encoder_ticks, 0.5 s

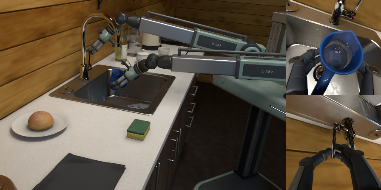R joints 36 99 259 11 -58 -109, 746 -629 1053, 63 -26 -73, 34 94 -5, 2, tips 0 -12 144, 12 8 146, -12 7 146. L joints -44 86 265 11 -33 93, 663 -461 926, 50 -63 -59, -64 -73 23, 64, tips 0 46 145, 12 -35 147, -12 -36 146. Torso joints 612. Camera 1214 828 1463, -45 -80 -40, -88 46 6
2457,3179,259,2170,1391,803,2,0,-12,144,12,8,146,-12,7,146,1546,3024,265,2175,1675,3105,64,0,46,145,12,-35,147,-12,-36,146,612

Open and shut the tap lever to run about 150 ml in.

2451,3172,236,2156,1439,804,0,0,12,130,12,-14,134,-12,-13,135,1545,3023,264,2174,1682,3108,49,0,14,140,12,-10,141,-12,-10,141,613
